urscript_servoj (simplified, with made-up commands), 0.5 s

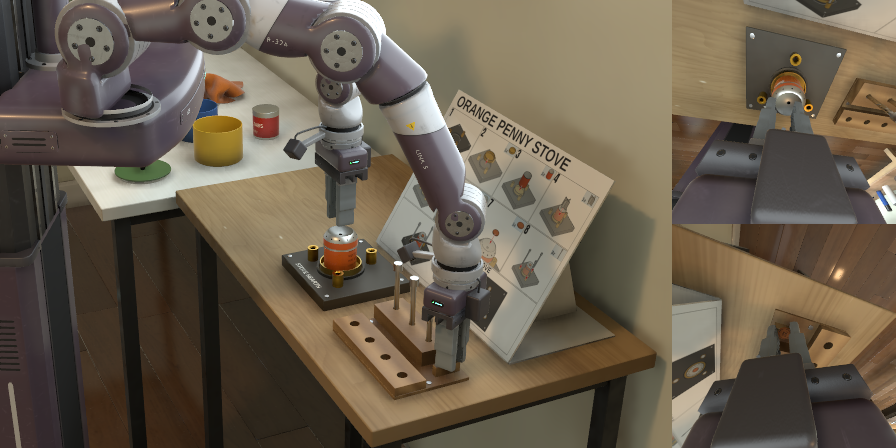R joints 8 77 11 64 0 28 26, 529 -255 34, 0 0 -100, -56 -83 0, 18. L joints -27 27 61 76 0 16 53, 367 32 116, 1 -1 -100, 44 -90 1, 24. Torso joints 853. Base. Camera 379 -1568 877, -1 90 -44, 100 2 1
right: servoj([0.1403, 1.3507, 0.1882, 1.1180, 0.0008, 0.4831, 0.4555])
right: rq_move(206)
left: servoj([-0.4712, 0.4671, 1.0681, 1.3194, 0.0085, 0.2764, 0.9234])
left: rq_move(189)
set_torso([0.853])
set_base([0.000, 0.000, 0.0000])

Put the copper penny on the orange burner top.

right: servoj([0.1417, 1.2750, 0.2041, 1.1814, 0.0031, 0.4820, 0.4306])
right: rq_move(222)
left: servoj([-0.2021, 0.2261, 1.1410, 1.5736, -0.0114, 0.1916, 0.6725])
left: rq_move(28)
set_base([0.000, 0.000, -0.0003])
